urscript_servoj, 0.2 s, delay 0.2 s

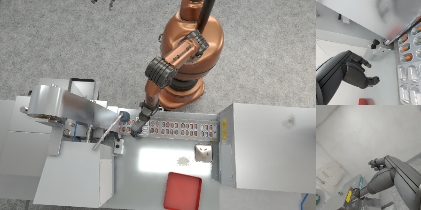R joints -15 18 15 133 9 -52 62, 481 63 474, 47 88 -2, 88 -47 1, 81, tips 13 -10 103, 18 89 104, 3 90 105, -11 90 102. L joints 43 39 -18 121 10 -55 -31, 299 606 89, -8 51 -86, -74 -61 -29, 17, tips 12 -19 104, 13 -61 105, 5 -37 62, -9 -34 55. Torso joints 292. Camera 194 743 1275, 0 -26 -97, -100 -6 2
servoj([-0.2674, 0.3072, 0.2630, 2.3198, 0.1532, -0.9002, 1.0760]) # right
rq_move(0) # right
set_thumb([0.013, -0.010, 0.103]) # right
set_index([0.018, 0.089, 0.104]) # right
set_middle([0.003, 0.090, 0.105]) # right
set_ring([-0.011, 0.090, 0.102]) # right
servoj([0.7431, 0.6829, -0.3098, 2.1086, 0.1669, -0.9526, -0.5391]) # left
rq_move(200) # left
set_thumb([0.012, -0.019, 0.104]) # left
set_index([0.013, -0.061, 0.105]) # left
set_middle([0.005, -0.037, 0.062]) # left
set_ring([-0.009, -0.034, 0.055]) # left
set_torso([0.292])

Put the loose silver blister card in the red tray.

servoj([0.6846, 0.6963, -0.2020, 2.2601, 0.5555, -1.1465, -0.3192]) # left
rq_move(199) # left
set_thumb([0.012, -0.018, 0.104]) # left
set_index([0.013, -0.060, 0.105]) # left
